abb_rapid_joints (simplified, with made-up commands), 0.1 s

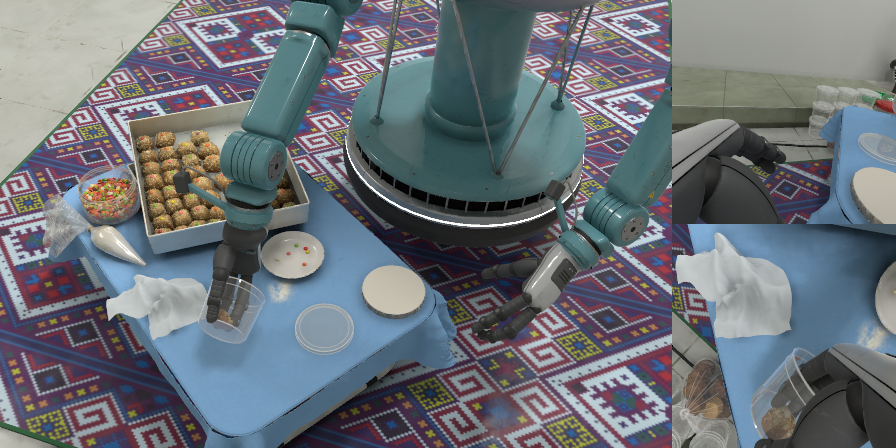R joints 31 -6 11 62 -2 -39 170, 601 -260 85, 90 -1 -44, -44 1 -90, 30, tips 16 24 124, 22 70 125, 4 70 125. L joints 29 15 -51 39 3 29 74, 428 92 38, 3 -75 -66, -100 -4 0, 95, tips 15 8 124, 21 -102 125, 4 -102 126. Torso joints 24. Camera 1102 39 851, -67 -18 -72, -28 96 2
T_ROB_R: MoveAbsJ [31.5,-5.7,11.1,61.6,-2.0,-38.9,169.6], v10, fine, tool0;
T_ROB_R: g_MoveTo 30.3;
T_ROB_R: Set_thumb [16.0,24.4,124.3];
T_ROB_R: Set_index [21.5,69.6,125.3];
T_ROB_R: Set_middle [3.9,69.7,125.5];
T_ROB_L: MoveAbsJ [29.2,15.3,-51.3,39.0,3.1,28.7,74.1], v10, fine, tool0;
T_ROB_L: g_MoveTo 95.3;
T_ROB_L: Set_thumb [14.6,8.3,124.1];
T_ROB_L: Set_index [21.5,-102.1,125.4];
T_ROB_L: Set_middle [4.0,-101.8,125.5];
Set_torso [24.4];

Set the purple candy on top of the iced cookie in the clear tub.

T_ROB_R: MoveAbsJ [31.1,-2.7,6.4,62.7,2.3,-42.2,168.4], v200, fine, tool0;
T_ROB_R: g_MoveTo 15.8;
T_ROB_R: Set_thumb [16.4,29.5,123.3];
T_ROB_R: Set_index [21.3,67.4,125.0];
T_ROB_R: Set_middle [4.0,66.0,124.4];
T_ROB_L: MoveAbsJ [29.2,15.4,-51.2,39.3,3.2,28.5,74.1], v20, fine, tool0;
T_ROB_L: g_MoveTo 95.2;
T_ROB_L: Set_thumb [14.6,8.4,124.6];
T_ROB_L: Set_index [21.5,-102.2,125.7];
T_ROB_L: Set_middle [4.0,-101.2,125.4];
